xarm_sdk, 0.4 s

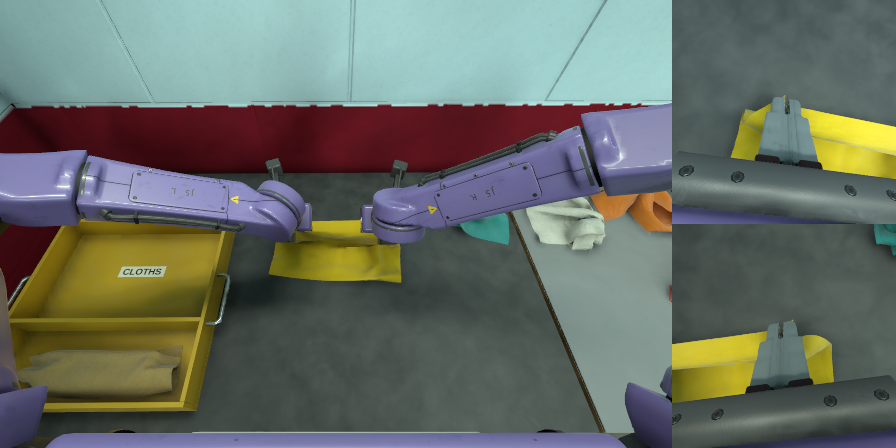R 514 -94 96, 54 0 -84, 0 -100 0, 3. L 520 93 94, 54 0 -84, 0 -100 0, 3. Base. Head 0 54. Camera 123 0 638, 58 0 -81, 0 -100 0
right.set_servo_cartesian([514.1, -94.4, 95.9, 179.8, -32.7, -0.1])
right.set_gripper_position(24)
left.set_servo_cartesian([519.8, 92.8, 93.8, -179.8, -32.5, 0.0])
left.set_gripper_position(24)
base.move(0.0, 0.0, 0.0)
head.move(0.0, 54.5)

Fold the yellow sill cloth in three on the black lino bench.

right.set_servo_cartesian([461.0, -93.8, 70.4, 179.7, -51.4, 0.0])
right.set_gripper_position(22)
left.set_servo_cartesian([466.1, 94.3, 68.1, -179.8, -51.0, -0.1])
left.set_gripper_position(21)
head.move(-0.2, 54.4)
